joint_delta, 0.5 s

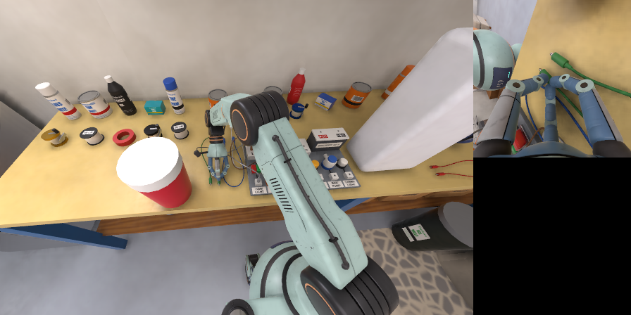R joints -24 55 74 16 88 19, 383 254 13, -70 1 -72, 72 -1 -70, 4, tips 0 -16 148, 7 1 142, -8 0 142. Torso joints 317. Base. Head -5 55. Camera 40 204 639, 57 -5 -82, -9 -100 0

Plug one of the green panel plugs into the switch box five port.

R498460529503496491499t500499497i485495490m515496490 B500500500
